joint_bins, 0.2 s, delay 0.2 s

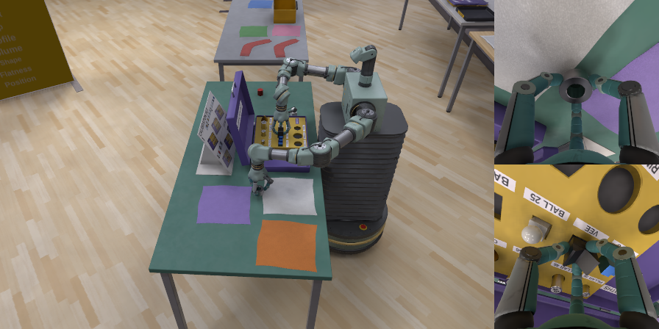R joints 97 13 -97 100 -115 101 146, 453 5 56, 0 0 -100, 1 100 0, 30, tips 0 -20 146, 21 13 146, -21 13 146. L joints 93 53 -99 67 -118 103 57, 564 455 27, 0 0 -100, 26 96 0, 46, tips 0 30 146, 28 -16 146, -27 -16 146. Torso joints 253. Base. Camera 485 1786 1354, 7 -75 -66, -100 -7 -4

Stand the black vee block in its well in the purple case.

127 128 127 128 127 127 129 27 128 127 128 128 128 128 127 128 129 128 128 128 128 128 128 128 56 128 128 128 128 128 128 128 128 128 128 128 128 128
